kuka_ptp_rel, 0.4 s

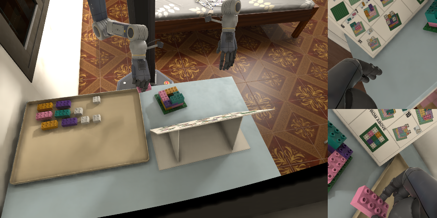R joints -27 17 -15 94 -20 -80 18, 462 17 105, 7 -20 -98, 95 32 0, 13, tips 15 28 124, 15 68 125, 7 45 63, -10 43 56, -22 42 51. L joints 106 101 -136 117 35 -11 51, 303 411 132, 0 0 -100, -100 0 0, 96, tips 15 12 123, 21 -106 124, 4 -106 125, -12 -107 122, -28 -104 102. Torso joints 609. Base. Camera 1063 81 836, -55 4 -84, 2 100 4

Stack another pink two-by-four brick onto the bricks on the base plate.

R: PTP_REL {A1 -8.35, A2 9.35, A3 -3.17, A4 -10.81, A5 -0.26, A6 -1.75, A7 8.62}
R: GRIP(0.0)
L: PTP_REL {A1 0.07, A2 -0.01, A3 0.06, A4 0.11, A5 -0.05, A6 -0.11, A7 0.00}
